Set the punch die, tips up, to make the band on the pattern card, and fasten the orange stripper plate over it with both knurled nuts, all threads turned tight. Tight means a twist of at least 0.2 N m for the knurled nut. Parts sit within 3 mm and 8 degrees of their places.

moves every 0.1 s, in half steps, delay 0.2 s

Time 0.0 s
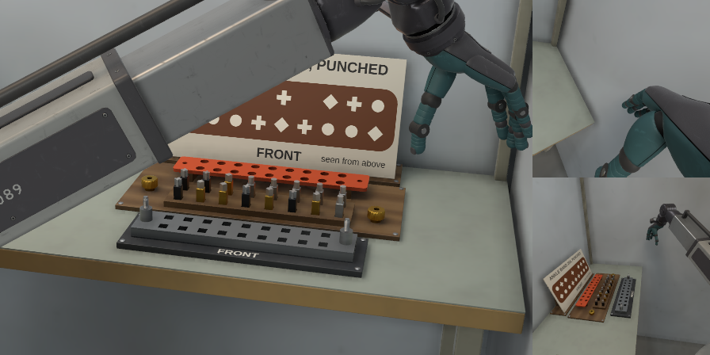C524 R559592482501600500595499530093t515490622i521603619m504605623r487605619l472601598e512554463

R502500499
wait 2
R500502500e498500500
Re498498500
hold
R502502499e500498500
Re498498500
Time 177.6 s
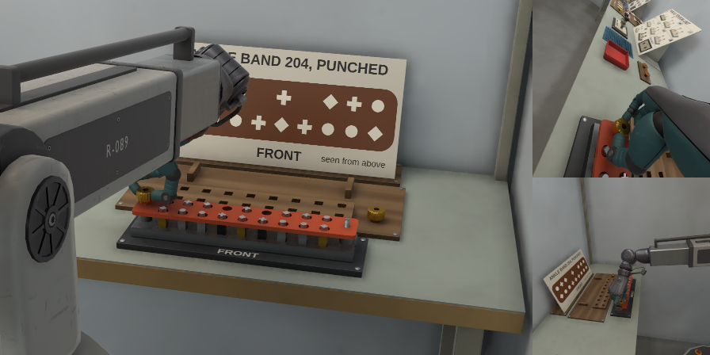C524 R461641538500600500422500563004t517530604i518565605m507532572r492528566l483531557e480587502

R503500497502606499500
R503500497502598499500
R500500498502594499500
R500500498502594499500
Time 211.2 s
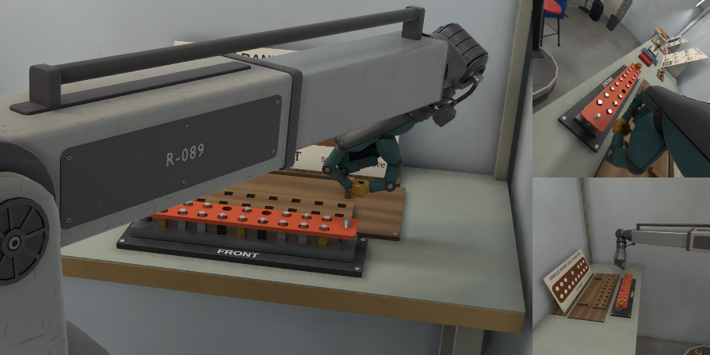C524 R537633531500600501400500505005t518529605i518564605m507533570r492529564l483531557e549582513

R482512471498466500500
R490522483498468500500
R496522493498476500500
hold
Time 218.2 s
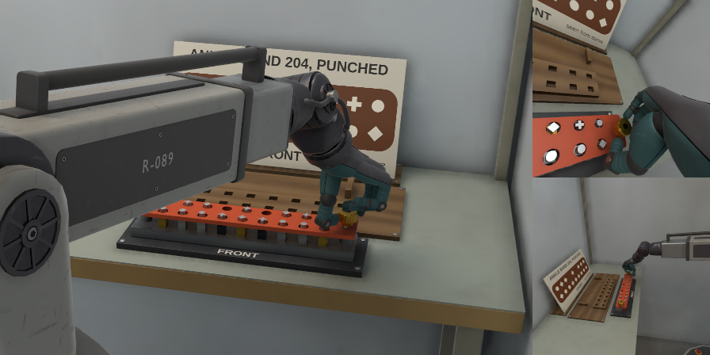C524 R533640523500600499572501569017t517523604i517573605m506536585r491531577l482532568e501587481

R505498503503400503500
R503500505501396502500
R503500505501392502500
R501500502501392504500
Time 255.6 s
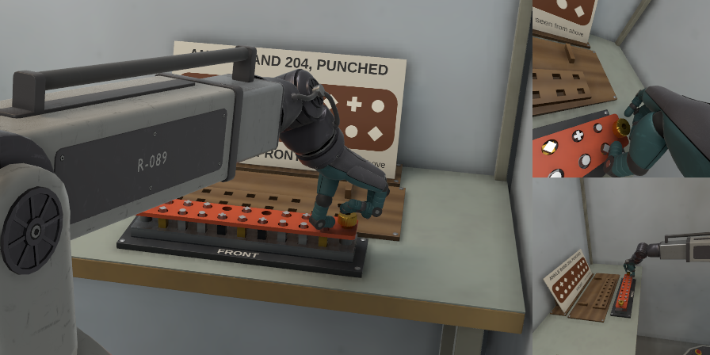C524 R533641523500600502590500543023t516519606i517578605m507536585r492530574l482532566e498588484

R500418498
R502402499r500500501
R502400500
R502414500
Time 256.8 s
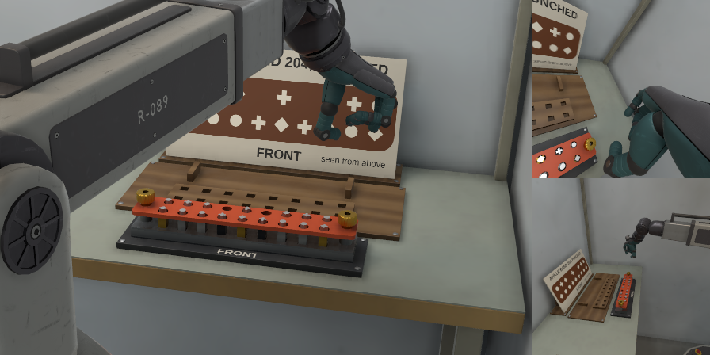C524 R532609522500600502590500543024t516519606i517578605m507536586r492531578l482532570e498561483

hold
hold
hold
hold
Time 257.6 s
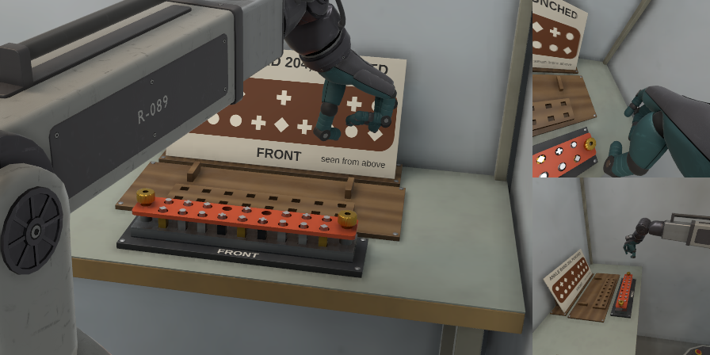C524 R532609522500600502590500543024t516519606i517578605m507536586r492531578l482532570e498561483

done
